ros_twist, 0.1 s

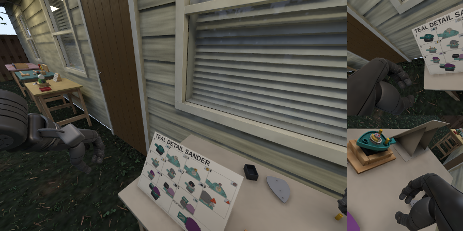R 313 -556 157, 0 2 -100, 31 95 2, 24, tips 15 27 124, 24 66 126, 6 66 125, -10 40 66, -21 39 59. L 370 220 324, 1 0 -100, -98 18 0, 19, tips 15 -30 124, 24 -63 125, 7 -64 125, -10 -41 66, -21 -39 60. Base. Camera 103 -2 613, 89 -1 -46, -1 -100 0

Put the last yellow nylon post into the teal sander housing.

right_twist: {linear: {x: 0.086, y: -0.150, z: -0.083}, angular: {x: 0.01, y: 0.02, z: -0.75}}
right_gripper: {position: 0.024}
right_thumb: {thumb_x: 0.000, thumb_y: 0.000, thumb_z: 0.000}
right_index: {index_x: 0.000, index_y: 0.000, index_z: 0.000}
right_middle: {middle_x: 0.000, middle_y: 0.000, middle_z: 0.000}
right_ring: {ring_x: 0.000, ring_y: 0.000, ring_z: 0.000}
right_little: {little_x: 0.000, little_y: 0.000, little_z: 0.000}
left_twist: {linear: {x: 0.000, y: 0.000, z: 0.000}, angular: {x: 0.00, y: 0.00, z: 0.00}}
left_gripper: {position: 0.019}
left_thumb: {thumb_x: 0.000, thumb_y: 0.000, thumb_z: 0.000}
left_index: {index_x: 0.000, index_y: 0.000, index_z: 0.000}
left_middle: {middle_x: 0.000, middle_y: 0.000, middle_z: 0.000}
left_ring: {ring_x: 0.000, ring_y: 0.000, ring_z: 0.000}
left_little: {little_x: 0.000, little_y: 0.000, little_z: 0.000}
cmd_vel: {linear: {x: 0.000, y: 0.000}, angular: {z: 0.00}}
